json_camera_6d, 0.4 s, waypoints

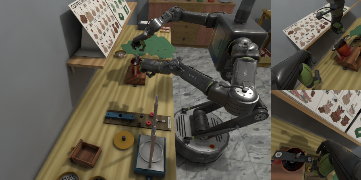R 19 -276 1155, -2 75 66, -87 -34 35, 12, tips 17 28 106, 17 66 108, 6 43 74, -10 40 65, -22 40 58. L 49 -99 933, -40 45 80, 70 72 -6, 12, tips 17 -27 106, 18 -66 108, 6 -44 74, -10 -40 66, -22 -39 60. Base. Camera 760, 0 -75 -66
{"right": {"position": [0.019, -0.276, 1.155], "rotation": [-0.488, 0.568, -0.663, -0.873, -0.338, 0.352], "gripper": 0.012, "thumb": [0.017, 0.028, 0.106], "index": [0.017, 0.066, 0.108], "middle": [0.006, 0.043, 0.074], "ring": [-0.010, 0.040, 0.065], "little": [-0.022, 0.040, 0.058]}, "left": {"position": [0.049, -0.099, 0.933], "rotation": [0.598, -0.530, 0.600, 0.696, 0.716, -0.061], "gripper": 0.012, "thumb": [0.017, -0.027, 0.106], "index": [0.018, -0.066, 0.108], "middle": [0.006, -0.044, 0.074], "ring": [-0.010, -0.040, 0.066], "little": [-0.022, -0.039, 0.060]}, "base": [0.000, 0.000, 0.000]}

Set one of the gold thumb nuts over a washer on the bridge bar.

{"right": {"position": [0.018, -0.278, 1.154], "rotation": [-0.487, 0.569, -0.662, -0.873, -0.337, 0.352], "gripper": 0.013, "thumb": [0.017, 0.027, 0.108], "index": [0.016, 0.067, 0.111], "middle": [0.006, 0.043, 0.074], "ring": [-0.010, 0.040, 0.066], "little": [-0.021, 0.039, 0.059]}, "left": {"position": [0.048, -0.099, 0.933], "rotation": [0.598, -0.530, 0.601, 0.696, 0.715, -0.062], "gripper": 0.013, "thumb": [0.017, -0.027, 0.106], "index": [0.018, -0.066, 0.108], "middle": [0.006, -0.044, 0.074], "ring": [-0.010, -0.041, 0.065], "little": [-0.021, -0.040, 0.060]}, "base": [0.000, 0.000, 0.000]}
